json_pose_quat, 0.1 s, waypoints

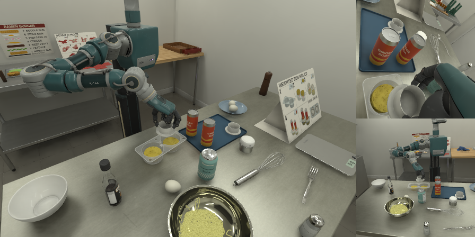R 473 -218 146, 0 0 -100, 77 63 0, 53, tips 15 13 124, 24 80 125, 6 81 125, -10 43 56, -22 42 51. Base. Camera 887 -652 568, -52 65 -55, 77 64 3
{"arm": {"position": [0.473, -0.218, 0.146], "rotation": [0.000, -0.429, -0.904, 0.000], "gripper": 0.053, "thumb": [0.015, 0.013, 0.124], "index": [0.024, 0.080, 0.125], "middle": [0.006, 0.081, 0.125], "ring": [-0.010, 0.043, 0.056], "little": [-0.022, 0.042, 0.051]}, "base": [0.000, 0.000, 0.000]}

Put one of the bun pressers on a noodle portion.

{"arm": {"position": [0.461, -0.274, 0.109], "rotation": [-0.002, -0.430, -0.903, 0.000], "gripper": 0.039, "thumb": [0.016, 0.027, 0.122], "index": [0.023, 0.073, 0.125], "middle": [0.006, 0.073, 0.123], "ring": [-0.010, 0.044, 0.055], "little": [-0.021, 0.041, 0.052]}, "base": [0.000, 0.000, -0.001]}
